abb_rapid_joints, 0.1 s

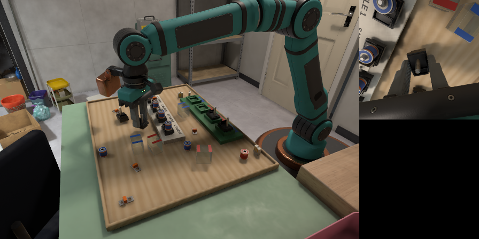R joints -17 25 73 0 81 50, 874 246 891, 0 0 -100, 55 83 0, 29. Camera 816 833 1263, -9 -84 -54, -99 11 0
MoveAbsJ [-16.9,25.3,73.3,0.0,80.9,50.4], vmax, fine, tool0;
g_MoveTo 28.9;

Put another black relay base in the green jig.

MoveAbsJ [-16.6,22.0,73.5,0.0,84.2,55.0], vmax, fine, tool0;
g_MoveTo 23.1;
